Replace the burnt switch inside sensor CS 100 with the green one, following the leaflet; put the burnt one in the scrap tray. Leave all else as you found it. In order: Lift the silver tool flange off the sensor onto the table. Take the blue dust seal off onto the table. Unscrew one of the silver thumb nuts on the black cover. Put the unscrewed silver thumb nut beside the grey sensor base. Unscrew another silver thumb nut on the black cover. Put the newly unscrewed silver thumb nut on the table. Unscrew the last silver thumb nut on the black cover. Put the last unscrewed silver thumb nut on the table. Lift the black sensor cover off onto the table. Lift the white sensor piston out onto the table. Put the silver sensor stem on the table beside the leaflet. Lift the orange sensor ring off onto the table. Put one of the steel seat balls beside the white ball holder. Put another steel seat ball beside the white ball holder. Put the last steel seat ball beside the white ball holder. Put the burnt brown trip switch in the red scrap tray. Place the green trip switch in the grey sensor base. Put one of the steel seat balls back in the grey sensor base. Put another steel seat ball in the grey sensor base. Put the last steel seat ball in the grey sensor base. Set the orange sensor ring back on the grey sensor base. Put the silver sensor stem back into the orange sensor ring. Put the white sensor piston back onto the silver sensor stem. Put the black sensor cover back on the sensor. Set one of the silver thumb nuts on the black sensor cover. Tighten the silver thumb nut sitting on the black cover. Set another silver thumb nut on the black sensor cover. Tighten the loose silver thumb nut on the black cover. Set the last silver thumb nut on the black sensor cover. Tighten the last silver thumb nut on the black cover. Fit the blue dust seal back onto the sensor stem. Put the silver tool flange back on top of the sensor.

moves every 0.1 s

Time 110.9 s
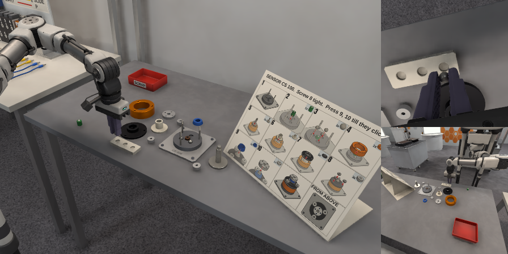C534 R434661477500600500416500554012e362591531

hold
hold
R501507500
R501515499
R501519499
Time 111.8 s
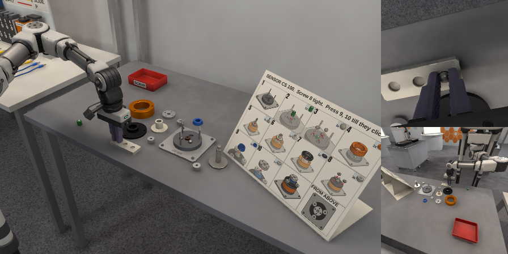C534 R435669477500600500416500554012e363596531

hold
R500500500
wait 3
R500500500500500500514
R500500500500500500510
hold
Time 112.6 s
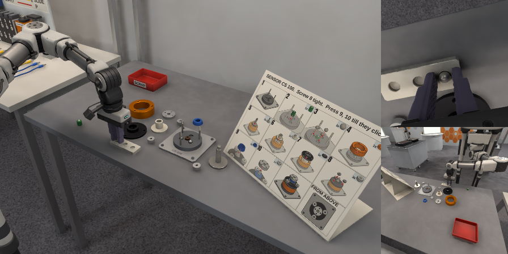C534 R435669477500600500416500554026e363596531

hold
hold
hold
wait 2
R500494500
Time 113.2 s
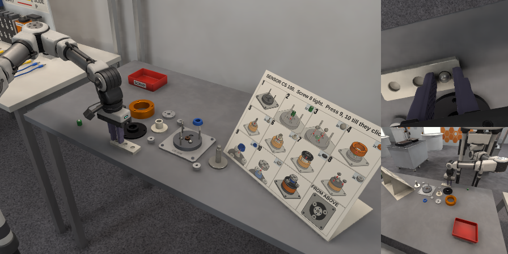C534 R435668477500600500416500554022e363596531

R502487499500501500500
R512481499500506500500
R524478499500513500500
R538481500500521500500
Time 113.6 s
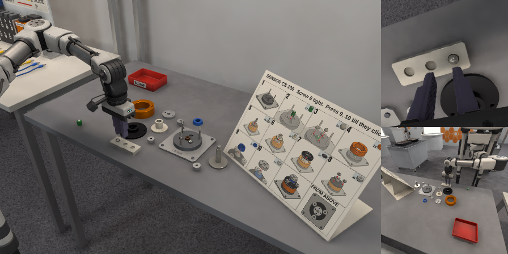C534 R441661477500600500423500564022e367593531

R547486500500526500500e540498490
R552491500500528500500e544498487
R553494500500528500500
R553497500501529500500
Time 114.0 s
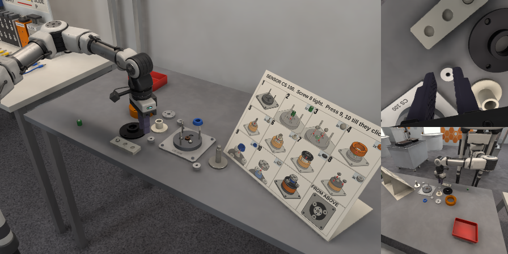C534 R459657477499600499449500586022e383593526

R553499499501529499500
R553502499500529499500
R552505500500528499500e539506478
R545511500500525500500
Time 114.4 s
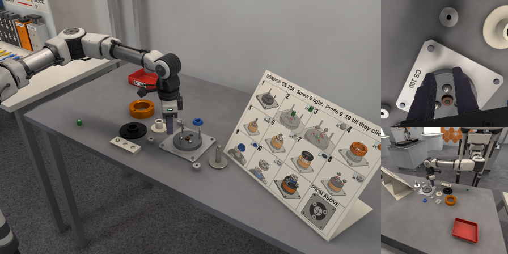C534 R483658477499600500491500600022e400596518

R536515500500520499500
R521518500500511499500
R509517501501504499500
R501512501
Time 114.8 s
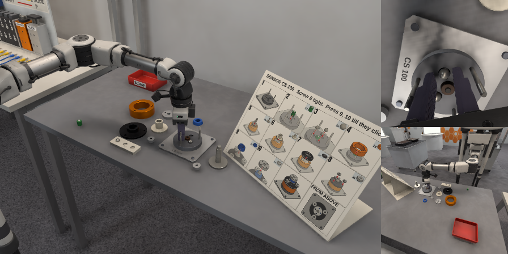C534 R490665477500600500505500600022e407601513

R499506500500500499487
R500502500
R500501501
hold
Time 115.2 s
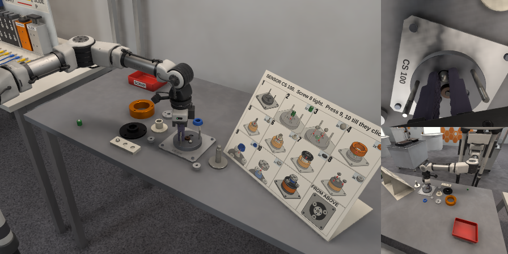C534 R490666477500600500505500600013e407602514

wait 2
R500497500500500501496
R500493500
R500485500500500500500
R497479499
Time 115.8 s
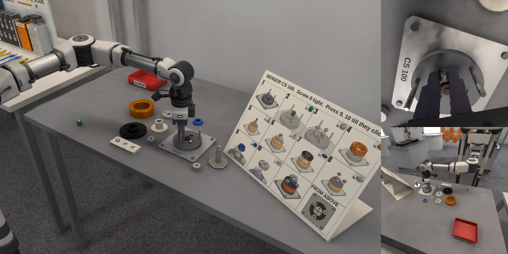C534 R490663477500600500505500600012e407600514

R483479498e487484508
R467484497
R454491497
R448498496
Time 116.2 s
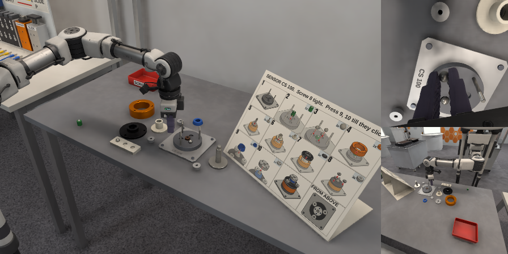C534 R479656476501600500505500600012e399595519

R445504496
R445507495500500501500e462498518
R446509495e462498516
R447512495e463501514
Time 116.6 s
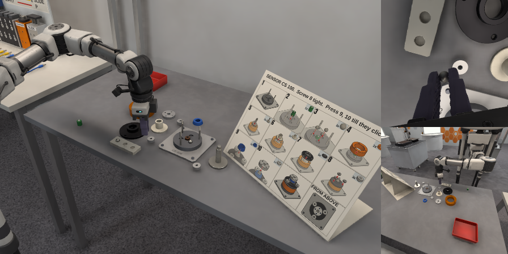C534 R457658474501600500505500600012e383595526

R454517496e467508512
R463521497e475510508
R479521498e487509504
R492517499
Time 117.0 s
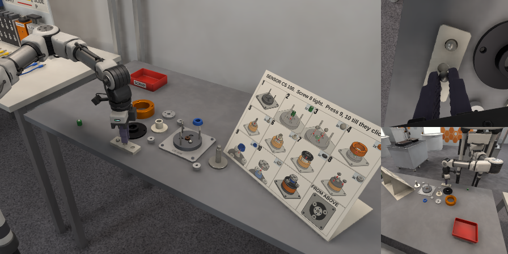C534 R443665473500600500505500600012e373598530

R499511500
R500506500
hold
R500501500
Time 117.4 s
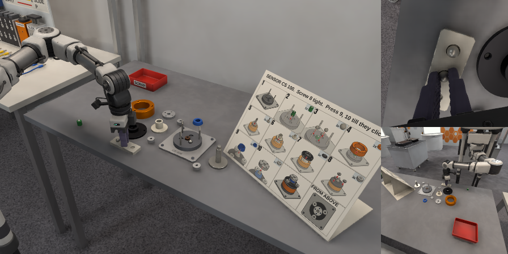C534 R442669473500600500505500600012e373600530

hold
hold
R500501500500500500515
R500501500500500500510
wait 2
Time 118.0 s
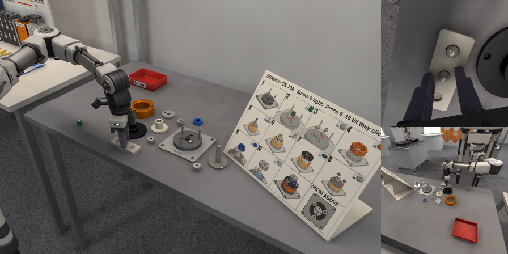C534 R442669473500600500505500600027e372600530

hold
hold
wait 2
R500494500
R502486500
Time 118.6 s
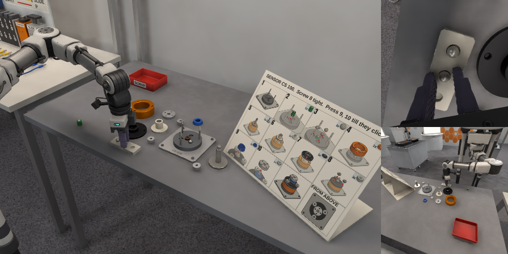C534 R442668473500600500505500600022e373599530

R508475500500504500500
R517468500500509500500
R529467499500516500500e522484492
R540470499500521500500e530486489
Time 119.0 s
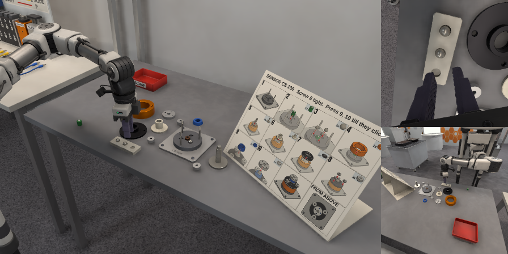C534 R448657473500600500517500599022e377595528

R547474499500525500500e537490485
R550477499500527500500
R551480499500528500500
R552483498500528499500
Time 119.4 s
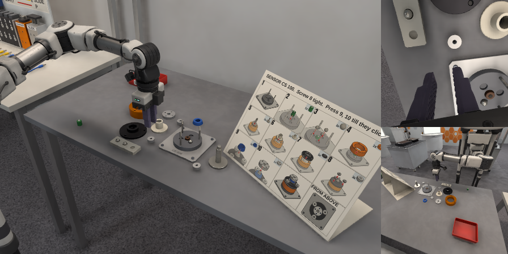C534 R468647473499600500551501586022e392592522

R552486498500528499500e539496476
R553489499501528499500
R553493499501529499500
R550503499500527499500
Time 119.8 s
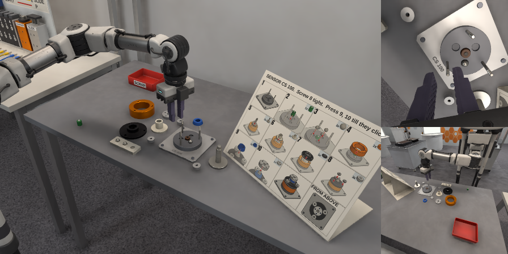C534 R489642472500600500580500560022e408592512

R534523500500518500500
R516542501501508499500e511518493
R504549501501502499500
R501544501
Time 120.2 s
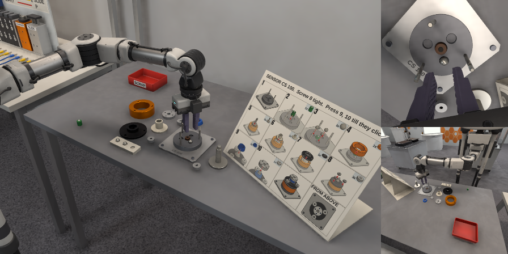C534 R498653472499600500589500545022e415598507

R500533500
R500522500
R500512500
R500506500500500500487
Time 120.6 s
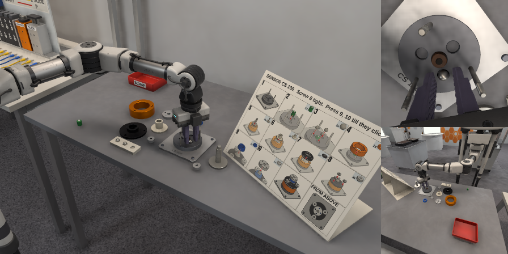C534 R498665472500600500589500546022e415604507

R500502500
hold
hold
hold
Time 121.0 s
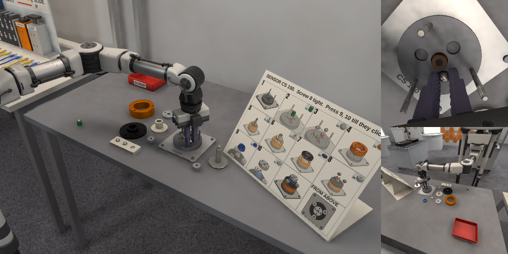C534 R498666472500600500589500546012e415605507

hold
R500500500
R500500500500500500496
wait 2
R500497500
R500493500
R500484500e499488500
R500476500
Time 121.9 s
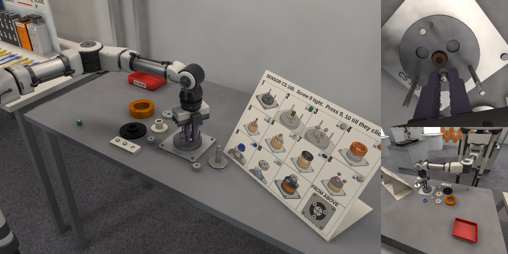C534 R498663472500600500589500546012e415603507

R499465500
R496460500
R478470499
R459486497e473491523
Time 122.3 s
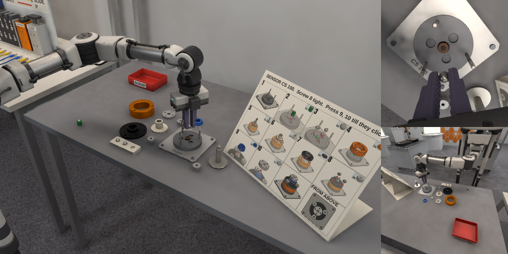C534 R495649472500600500589500546012e413596509

R447501497e464495529
R445508496e462500528
R445515496e463505525
R446517496
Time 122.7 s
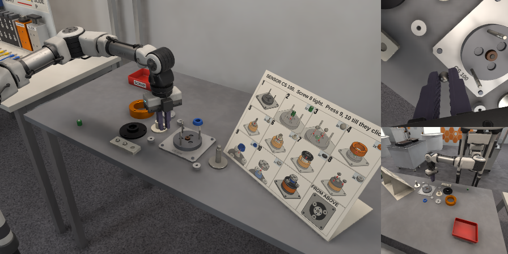C534 R474651470501600500589499546012e398596519

R447521496
R449524496
R457527497e470511514
R467528497
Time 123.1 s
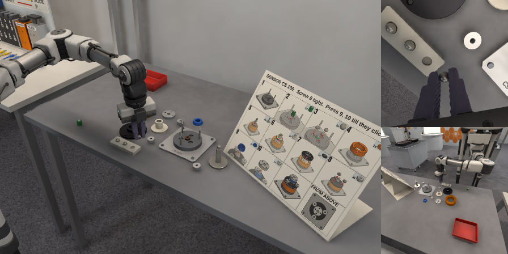C534 R456659469500600500589500546012e384600526

R481525498
R493520499
R499512500
R500506500
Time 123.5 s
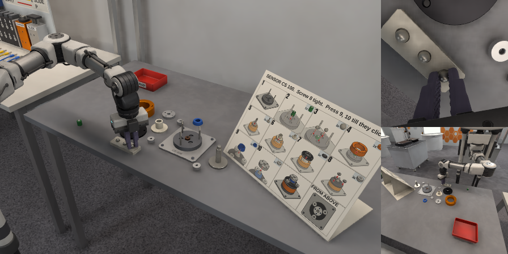C534 R449668468500600500589500546012e381604528

R500502500
hold
hold
R500501500500500500514
R500501500500500500510
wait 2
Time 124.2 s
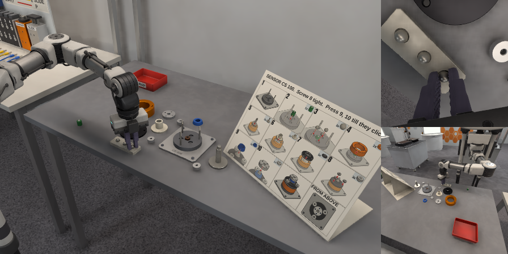C534 R449669468500600500589500545013e381604528

hold
hold
hold
hold
R500494500
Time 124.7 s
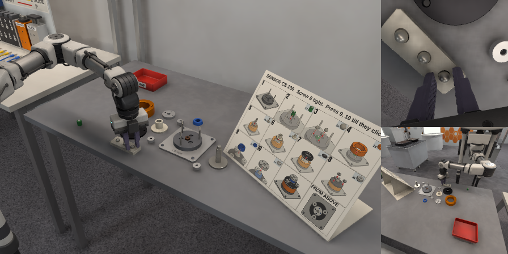C534 R449669468500600500589500546022e381604528

R502486500500498500506
R509476502500489500500
R518472503500477500500e511482495
R529474505500462500500e519481491
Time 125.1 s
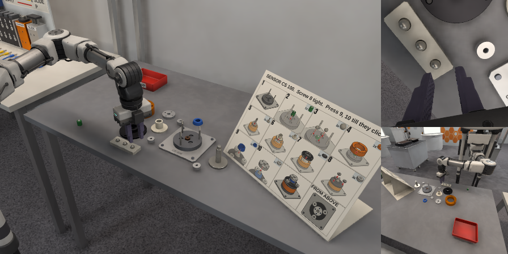C534 R454659469500600500577500563028e383600527

R538479507500451500500e523483489
R542484508500446500500
R543486508500445500500
R542489507500445500500e528493484
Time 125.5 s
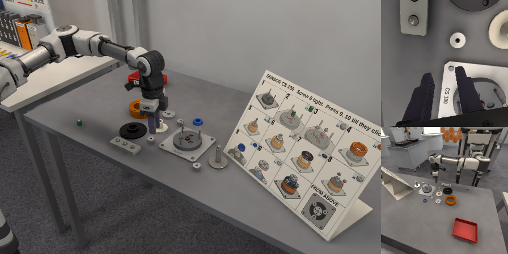C534 R470653472499600500514501599028e393595522

R543491508500444499500e527490483
R543493508501444499500e526491482
R542496508500445500500e528495480
R541503507500447500500e526499480
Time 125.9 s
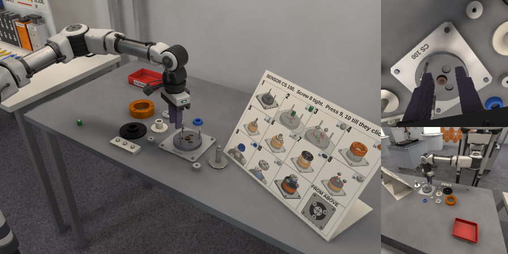C534 R487650475499600499441500581028e404592515

R537512507500452499500
R524526504501469499500
R509535502
R501532501
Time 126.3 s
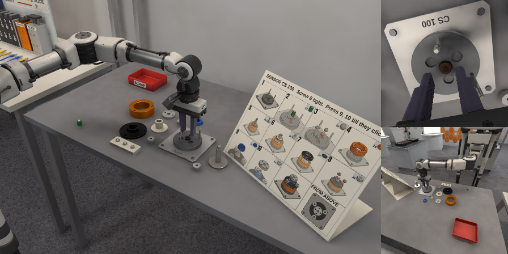C534 R496661477500600500416500554028e412597509

R499522500e500508501
R500513500500500500500
R500507500500500500484
hold
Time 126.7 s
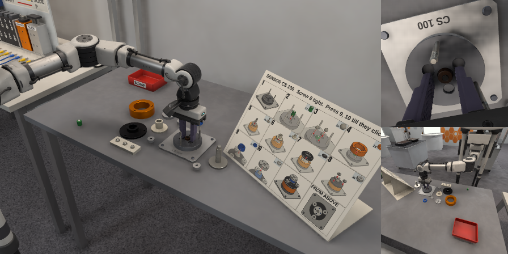C534 R496666477500600500416500554027e412599510

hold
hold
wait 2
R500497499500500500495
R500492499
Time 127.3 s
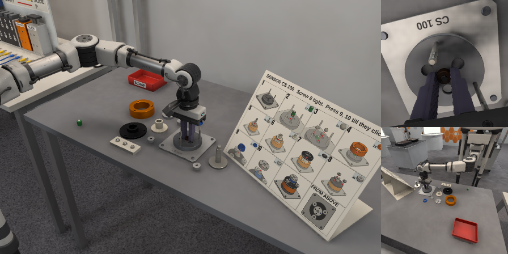C534 R495665477500600500416500554017e412599510

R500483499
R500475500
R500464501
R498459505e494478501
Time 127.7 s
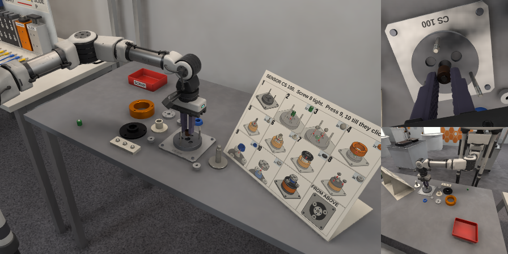C534 R495656477500600500416500554017e411595510

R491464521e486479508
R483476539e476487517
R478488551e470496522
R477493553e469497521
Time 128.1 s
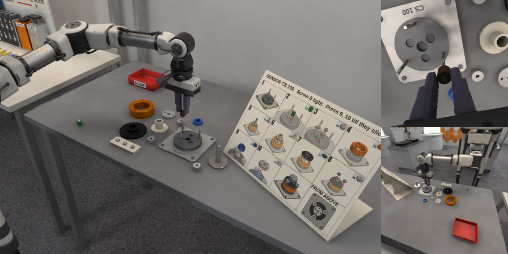C534 R490645490500600500416500554017e403590515

R477496553e470499519
R478497553e470500517
R478499553e472501515
R477500553e472502514
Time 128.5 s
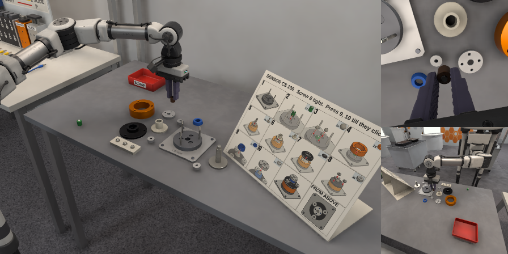C534 R481644511500600500416500554017e391589522

R477500553e474502512
R477500553e476502510
R477501553e479501508
R477502553e481502507
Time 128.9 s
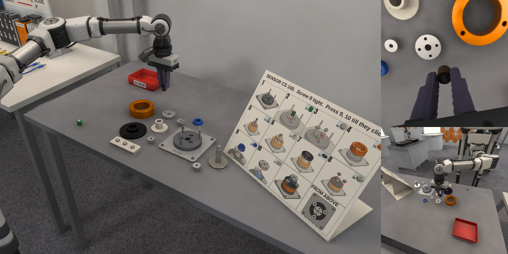C534 R471644532500600500416500554017e381590526

R478502553e484504506
R478503553e486505505
R477504553e488504504
R477505553e492505503
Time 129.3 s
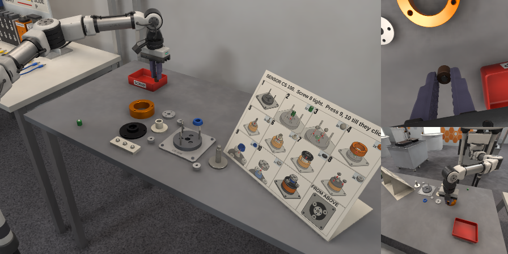C534 R462645554500600500416500554017e376592528

R478506553e494505501
R478507552e501506501
R478508552e504505499
R478510551
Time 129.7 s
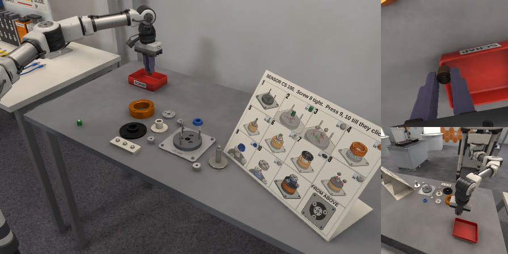C534 R454647572500600500416500554017e375594529

R482512544
R486514534
R492513520
R496511509
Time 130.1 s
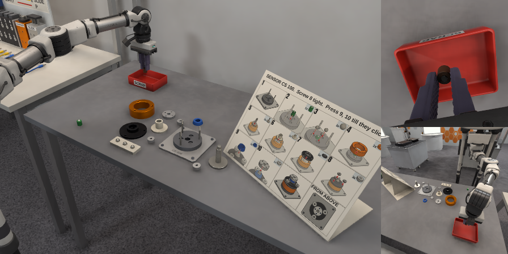C534 R447652589500600500416500554017e381598528

hold
R501502500
hold
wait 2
R500505500499500499500
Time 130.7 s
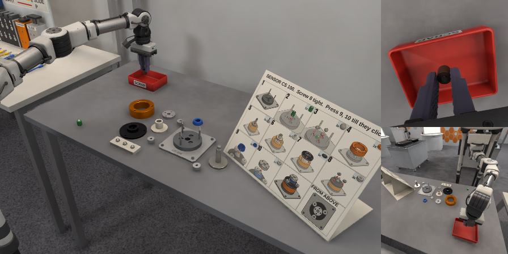C534 R446654590499600500416499554017e381599528

R500512499
R499523500
R500529500
R500527500
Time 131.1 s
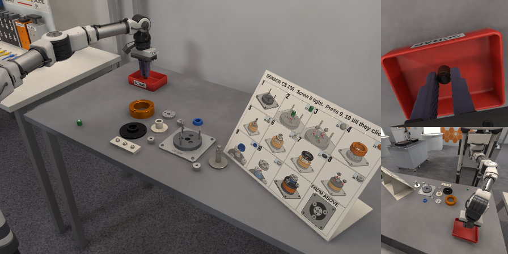C534 R446662590500600499416501554017e380603528

R500519500
R500510499
R500505500
hold
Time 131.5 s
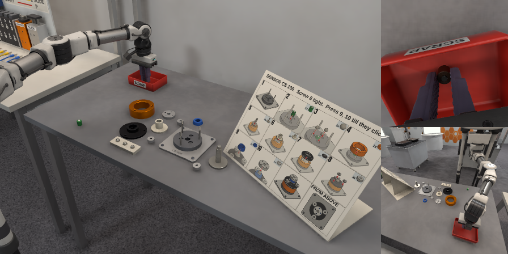C534 R446667589500600499416501554017e380606528

hold
hold
R500501500500500500514
R500501500500500500511
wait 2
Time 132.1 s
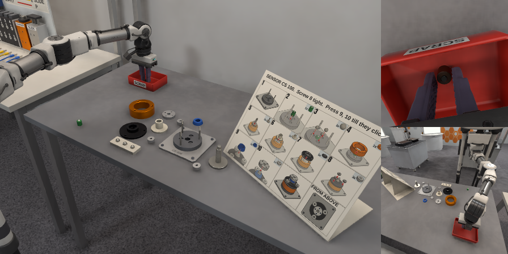C534 R446667589500600499416501554028e380606528

hold
hold
hold
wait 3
R500493500
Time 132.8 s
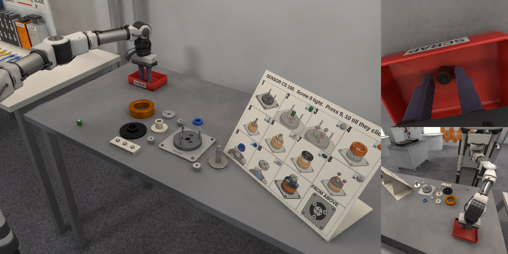C534 R446667589500600499416501554028e380606528

R499485498
R493477489e477483506
R484475477e456480510
R475479464e441483511
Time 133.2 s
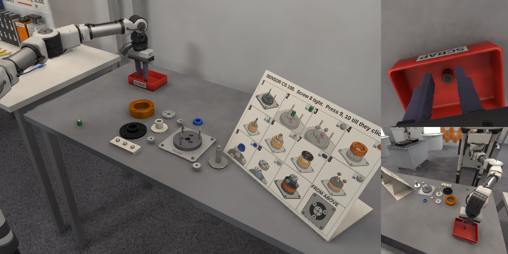C534 R444660585500600500416500554028e372601530

R470486455500500500500e438487508
R468492450e441489504
R467494449
R467496449
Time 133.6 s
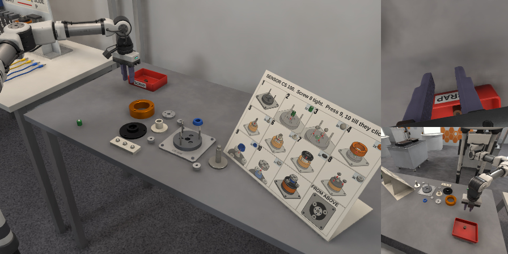C534 R430655564501600501416500554028e348596532

R467497449e453493494
R467498449
R467499449
R467501449e463498490
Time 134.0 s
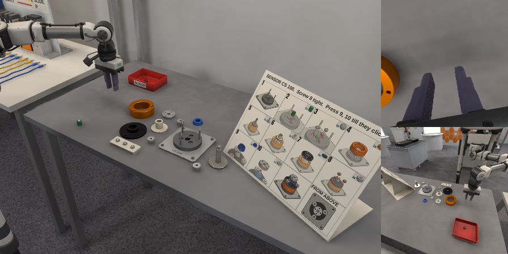C534 R417655544501600501416500554028e329594529

R467502449e463495488
R467503449
R467504449
R468506450
